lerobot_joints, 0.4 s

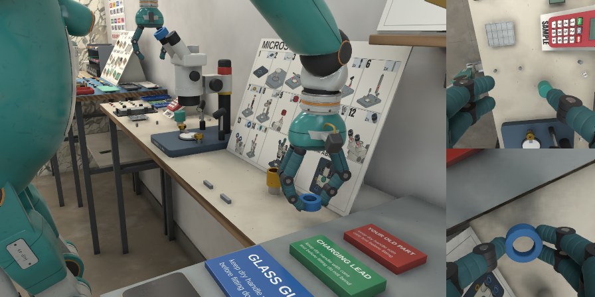R joints 74 82 -100 83 -77 54 34, 426 -499 42, -1 0 -100, -92 39 1, 26, tips 0 -21 145, 12 23 147, -12 22 147. L joints 87 79 -76 109 -81 84 38, 429 294 229, -1 0 -100, 98 -17 -1, 51, tips 0 35 146, 12 -34 146, -12 -33 146. Torso joints 486. Base. Camera 34 -898 305, 46 83 -31, 87 -49 0
{"right_j1.pos": 74.2, "right_j2.pos": 81.9, "right_j3.pos": -99.9, "right_j4.pos": 82.6, "right_j5.pos": -76.9, "right_j6.pos": 54.0, "right_j7.pos": 34.4, "right_grip.pos": 21, "right_thumb_x.pos": 0.0, "right_thumb_y.pos": -20.8, "right_thumb_z.pos": 144.6, "right_index_x.pos": 11.5, "right_index_y.pos": 22.8, "right_index_z.pos": 146.5, "right_middle_x.pos": -11.5, "right_middle_y.pos": 22.4, "right_middle_z.pos": 146.8, "left_j1.pos": 87.4, "left_j2.pos": 78.8, "left_j3.pos": -76.3, "left_j4.pos": 108.7, "left_j5.pos": -81.1, "left_j6.pos": 84.0, "left_j7.pos": 38.5, "left_grip.pos": 41, "left_thumb_x.pos": 0.0, "left_thumb_y.pos": 35.0, "left_thumb_z.pos": 145.5, "left_index_x.pos": 11.5, "left_index_y.pos": -33.6, "left_index_z.pos": 146.2, "left_middle_x.pos": -11.5, "left_middle_y.pos": -33.4, "left_middle_z.pos": 146.1, "t1.pos": 485.7, "forward.pos": 0.0, "left.pos": 0.0, "turn_left.pos": 0.0}

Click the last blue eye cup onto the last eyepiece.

{"right_j1.pos": 75.8, "right_j2.pos": 83.7, "right_j3.pos": -99.2, "right_j4.pos": 84.2, "right_j5.pos": -76.9, "right_j6.pos": 56.4, "right_j7.pos": 34.6, "right_grip.pos": 9, "right_thumb_x.pos": 0.0, "right_thumb_y.pos": 8.3, "right_thumb_z.pos": 130.0, "right_index_x.pos": 11.5, "right_index_y.pos": -0.6, "right_index_z.pos": 137.9, "right_middle_x.pos": -11.5, "right_middle_y.pos": -3.6, "right_middle_z.pos": 136.8, "left_j1.pos": 87.4, "left_j2.pos": 78.8, "left_j3.pos": -76.4, "left_j4.pos": 108.7, "left_j5.pos": -81.1, "left_j6.pos": 84.0, "left_j7.pos": 38.5, "left_grip.pos": 41, "left_thumb_x.pos": 0.0, "left_thumb_y.pos": 34.7, "left_thumb_z.pos": 145.5, "left_index_x.pos": 11.5, "left_index_y.pos": -34.0, "left_index_z.pos": 146.3, "left_middle_x.pos": -11.5, "left_middle_y.pos": -33.8, "left_middle_z.pos": 146.2, "t1.pos": 485.8, "forward.pos": 0.0, "left.pos": 0.0, "turn_left.pos": 0.0}
